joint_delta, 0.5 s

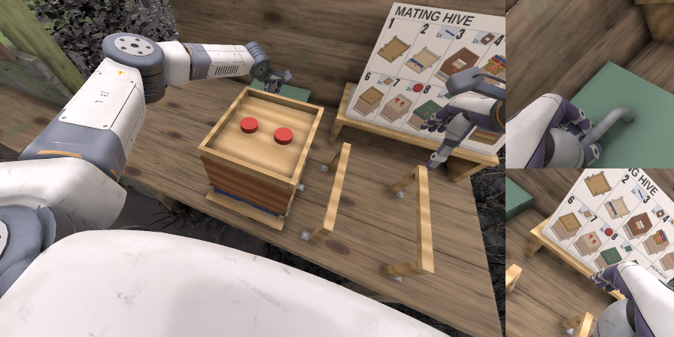R joints 104 66 -88 128 -111 83 -112, 490 -252 262, 0 0 -100, 100 -10 0, 96, tips 15 -12 123, 21 106 124, 4 106 125, -12 107 122, -28 104 102. L joints 90 24 -110 59 82 -36 28, 763 153 90, 5 -1 -100, -96 27 -5, 0, tips 16 -40 123, 20 -56 125, 4 -53 124, -13 -52 122, -27 -51 109. Torso joints 653. Base. Head 19 57. Camera 117 23 571, 52 17 -84, 32 -95 0

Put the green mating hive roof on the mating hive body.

R515501483502503494503500t500500500i500500500m500500500r500500499l500500500 L582518520533547422476500t499487495i500509497m500502499r500502499l501501500 B500500500
